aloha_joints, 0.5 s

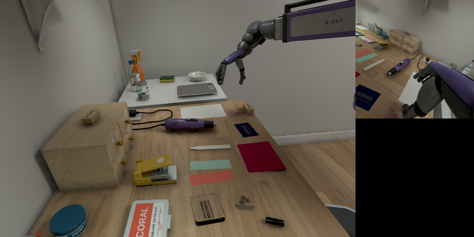R joints 12 82 19 45 -77 -61, 564 45 148, -18 27 -94, 69 72 7, 69, tips 15 5 122, 21 90 123, 4 90 123, -13 91 119, -28 91 104. Torso joints 655. Camera 121 802 443, 64 -61 -47, -72 -68 -9
[0.203, 1.429, 0.019, 0.792, -1.337, -1.068, 0.74, 0.015, 0.005, 0.122, 0.021, 0.090, 0.123, 0.004, 0.090, 0.123, -0.013, 0.091, 0.119, -0.028, 0.091, 0.104, 0.655]

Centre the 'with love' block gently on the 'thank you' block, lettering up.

[0.386, 1.291, 0.037, 0.817, -1.446, -1.233, 0.75, 0.015, 0.005, 0.122, 0.021, 0.090, 0.123, 0.004, 0.090, 0.123, -0.013, 0.091, 0.119, -0.028, 0.091, 0.103, 0.655]
